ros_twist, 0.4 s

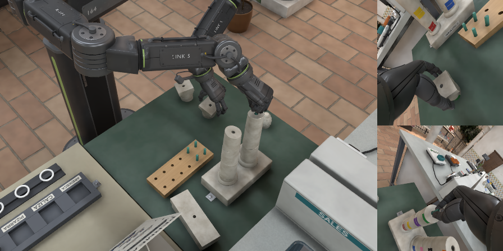R 668 12 274, 1 0 -100, 94 33 1, 0, tips 14 31 105, 14 47 106, 6 38 53, -9 36 47, -18 35 43. L 450 101 54, -16 10 -98, -99 -1 16, 69, tips 13 2 105, 20 -80 105, 5 -81 105, -8 -34 55, -18 -33 50. Base. Camera 998 -637 1067, -42 48 -77, 76 66 0

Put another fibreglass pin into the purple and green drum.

right_twist: {linear: {x: 0.000, y: 0.000, z: -0.002}, angular: {x: 0.00, y: 0.00, z: 0.00}}
right_gripper: {position: 0.000}
right_thumb: {thumb_x: 0.000, thumb_y: 0.010, thumb_z: -0.005}
right_index: {index_x: 0.004, index_y: -0.010, index_z: -0.006}
right_middle: {middle_x: 0.000, middle_y: 0.000, middle_z: 0.000}
right_ring: {ring_x: 0.000, ring_y: 0.000, ring_z: 0.000}
right_little: {little_x: 0.000, little_y: 0.000, little_z: 0.000}
left_twist: {linear: {x: -0.001, y: 0.001, z: 0.001}, angular: {x: 0.00, y: 0.00, z: -0.02}}
left_gripper: {position: 0.069}
left_thumb: {thumb_x: 0.000, thumb_y: 0.000, thumb_z: 0.000}
left_index: {index_x: 0.000, index_y: 0.000, index_z: 0.000}
left_middle: {middle_x: 0.000, middle_y: 0.000, middle_z: 0.000}
left_ring: {ring_x: 0.000, ring_y: 0.000, ring_z: 0.000}
left_little: {little_x: 0.000, little_y: 0.000, little_z: 0.000}
cmd_vel: {linear: {x: 0.000, y: 0.000}, angular: {z: 0.000}}
